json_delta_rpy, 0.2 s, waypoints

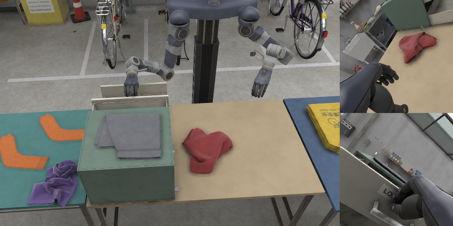R 479 -486 1056, 67 0 -74, 74 0 67, 0, tips 15 41 125, 21 51 126, 4 46 123, -13 51 122, -28 53 110. L 456 200 1042, 0 0 -100, -82 58 0, 59, tips 15 -10 124, 21 -84 125, 4 -84 126, -13 -85 122, -28 -87 110. Base. Camera 1723 -346 2181, -70 3 -71, 6 100 -2

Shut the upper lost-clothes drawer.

{"right": {"position": {"x": 29.5, "y": 1.8, "z": -1.8}, "rotation": {"roll": 0.0, "pitch": 0.4, "yaw": 0.7}, "thumb": {"thumb_x": 0.6, "thumb_y": 4.5, "thumb_z": -1.3}, "index": {"index_x": 0.3, "index_y": -2.1, "index_z": -0.2}, "middle": {"middle_x": -0.5, "middle_y": 3.0, "middle_z": 1.4}, "little": {"little_x": 0.0, "little_y": -0.1, "little_z": 0.0}}, "left": {"position": {"x": 0.6, "y": 0.5, "z": 0.1}, "rotation": {"roll": 0.0, "pitch": 0.1, "yaw": 0.0}, "thumb": {"thumb_x": 0.1, "thumb_y": 0.2, "thumb_z": 0.0}, "index": {"index_x": -0.1, "index_y": 0.5, "index_z": 0.0}, "middle": {"middle_x": 0.0, "middle_y": -0.2, "middle_z": 0.0}, "ring": {"ring_x": 0.1, "ring_y": 0.7, "ring_z": 0.0}, "little": {"little_x": 0.1, "little_y": 0.0, "little_z": 0.0}}, "base": {"forward": 0.1, "left": 0.4, "turn_left": 0.0}}
